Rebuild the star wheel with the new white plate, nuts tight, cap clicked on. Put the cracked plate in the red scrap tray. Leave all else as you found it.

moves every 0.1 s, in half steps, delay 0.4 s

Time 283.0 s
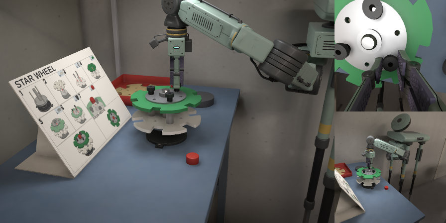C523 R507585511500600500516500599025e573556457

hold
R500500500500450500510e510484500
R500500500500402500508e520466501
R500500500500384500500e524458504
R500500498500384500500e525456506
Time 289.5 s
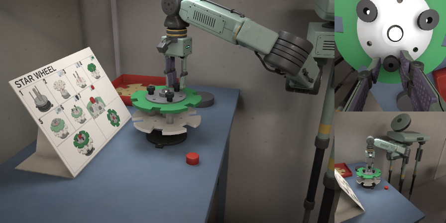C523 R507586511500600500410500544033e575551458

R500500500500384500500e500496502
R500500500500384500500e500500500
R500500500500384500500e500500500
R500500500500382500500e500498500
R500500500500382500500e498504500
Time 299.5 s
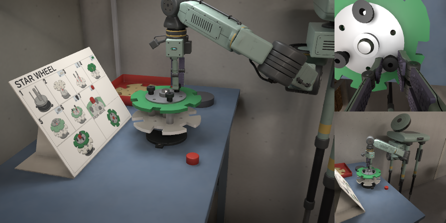C523 R507586511500600500532500595025e571559457

hold
hold
R500500500500502500510
hold
hold
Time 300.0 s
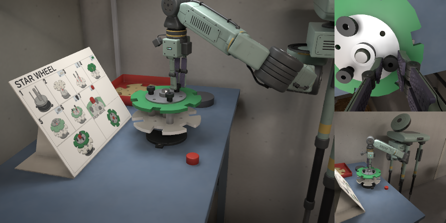C523 R507586511500600500555500584025e570561457

hold
hold
hold
R501484496500498500500
R504468490500494500500
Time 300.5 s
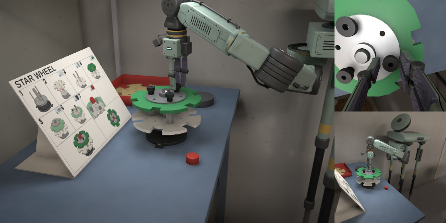C523 R507586511500600500555500583035e570561457

R508468465500482500503e523480494
R513480433500470500504e542486480
R519490404500458500500e558496469
R521496390500454500503e566496468
R523502382500450500500e581478472
R524512384500450500500e578480478
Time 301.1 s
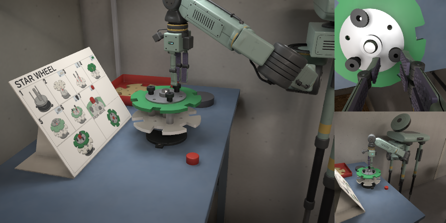C523 R508581503500600500544500590039e575558455

R523532390498448500500e564504478
R517556403498452500505e550526476
R514584425500468500500e543540474
R510604451500486500503e532552475
R506612477498494500500e520558479
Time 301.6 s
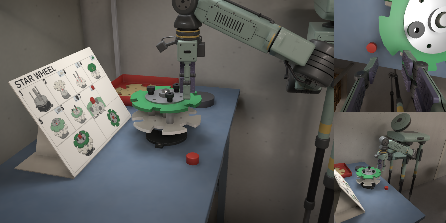C523 R514583473500600500499500600042e594556447

R501606492e515552484
R500584500e510540489
R500554500e507528493
R500526500e503514496
R500508500
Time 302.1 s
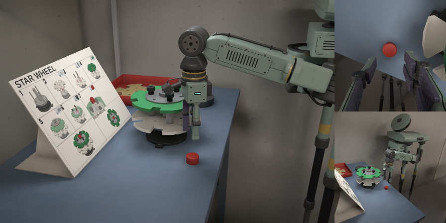C523 R517610461500600500483500599048e602570441

hold
hold
R500512500
R500526500
R500526500
R500518500
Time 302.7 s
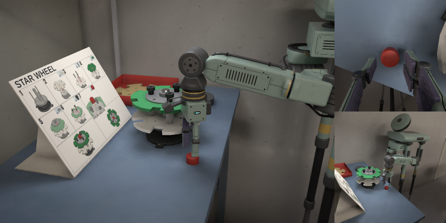C523 R517618461500600500483500599048e603574440

hold
hold
R500500500500500500480
hold
hold
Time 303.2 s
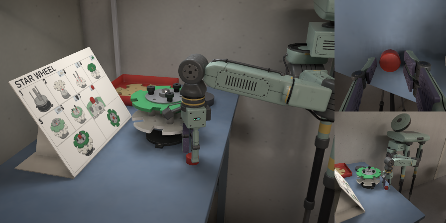C523 R517623461500600500483500599048e603577440

hold
hold
hold
hold
R500500500500500500504
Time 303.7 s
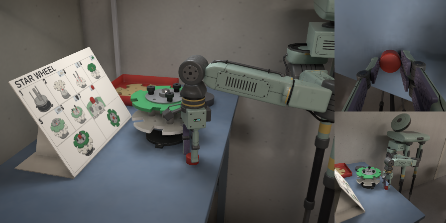C523 R517623461500600500483500599035e603577440

hold
hold
hold
hold
R500464500e499478504
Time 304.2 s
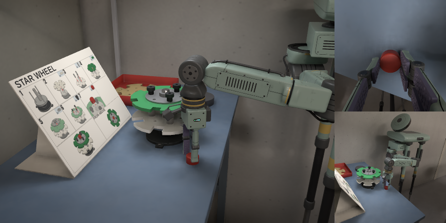C523 R517623461500600500483500599035e603577440

R500426502e497460508
R497398506500498500500e490446513
R494384511e483440518
R490380523500496500500e472436524
R484382536e463436529
R476396553500498498500e452438535
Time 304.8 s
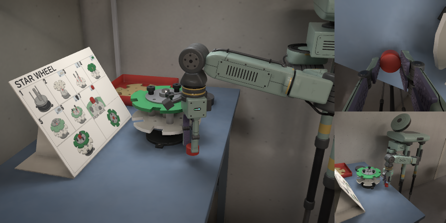C523 R516609461499600500482500598035e602569441

R466416572500496498500e438456537
R457446592e427474537
R451476606500498500500e423492537
R448496609500496500500e425494541
R453508604e441482543
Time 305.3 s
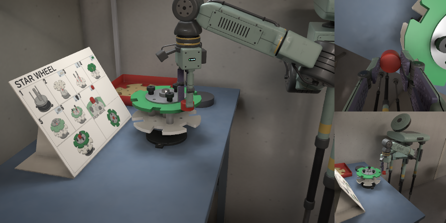C523 R511580473500600500479500598035e591553450

R466516578e461486532
R478518547e477498515
R491514521502498502500
hold
hold
